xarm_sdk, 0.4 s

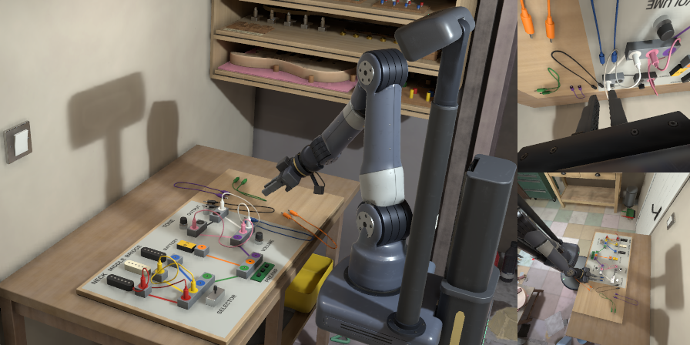R 439 -146 134, 71 5 -71, -18 98 -11, 17. Base. Camera -272 1505 1035, 37 -82 -43, -90 -43 5
arm.set_servo_cartesian([439.3, -146.2, 134.3, -171.3, 44.5, -163.4])
arm.set_gripper_position(135)
base.move(0.0, 0.0, 0.0)

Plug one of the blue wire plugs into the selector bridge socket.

arm.set_servo_cartesian([439.2, -148.7, 82.5, -179.9, 44.9, -177.3])
